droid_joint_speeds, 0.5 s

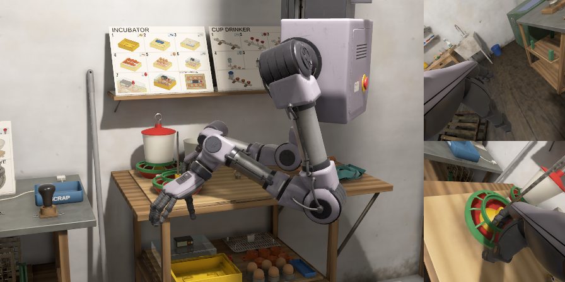R joints 16 -2 85 -10 -67 15, 566 -281 65, -4 1 -100, 97 -24 -4, 60, tips 15 9 124, 24 85 126, 5 84 125, -11 41 64, -27 38 58. L joints -21 -7 139 147 83 -138, 350 226 125, 12 1 -99, -62 -78 -8, 96, tips 15 12 123, 26 -105 124, 5 -106 125, -16 -106 122, -40 -102 103. Torso joints 547. Base. Camera -378 1418 641, 44 -87 -21, -89 -45 0

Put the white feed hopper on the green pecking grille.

[0.06, 0.34, 0.12, 0.30, -0.01, -0.02, 0.38, 0.000, 0.000, 0.000, 0.000, 0.000, 0.000, 0.000, 0.000, 0.000, 0.000, 0.000, 0.000, 0.001, -0.002, 0.002, 0.00, 0.00, 0.00, 0.00, 0.00, 0.00, 0.00, 0.000, 0.000, 0.000, 0.000, 0.000, 0.000, 0.000, 0.000, 0.000, 0.000, 0.000, 0.000, 0.000, 0.000, 0.000, 0.000, 0.000, 0.000, 0.000]
